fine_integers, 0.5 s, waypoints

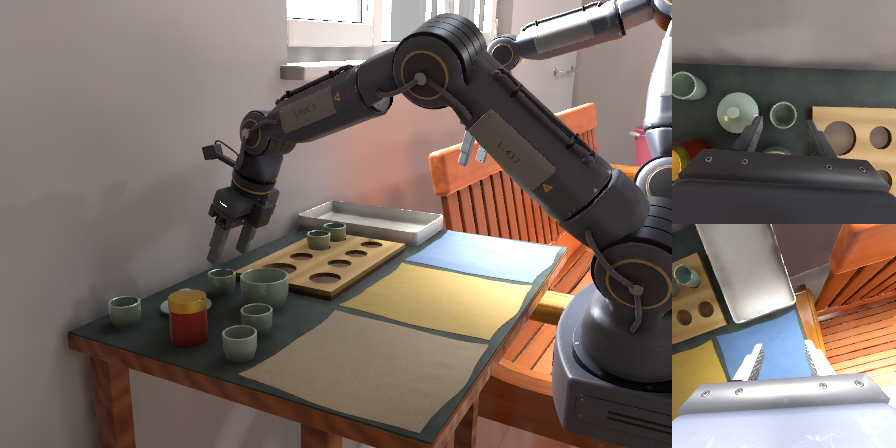R 437 -309 183, 25 -6 -97, -25 -97 -1, 58. L 688 205 79, 41 -2 -91, -6 -100 0, 60. Base. Camera 31 1024 411, 47 -84 -27, -87 -49 0
43721,-30852,18261,30637,-3920,4065,5790,68785,20534,7912,30582,-877,6549,6040,0,0,0

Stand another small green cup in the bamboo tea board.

43727,-30843,18264,30639,-3921,4067,5790,70521,20456,3057,30673,-766,6441,6040,-2,1,0
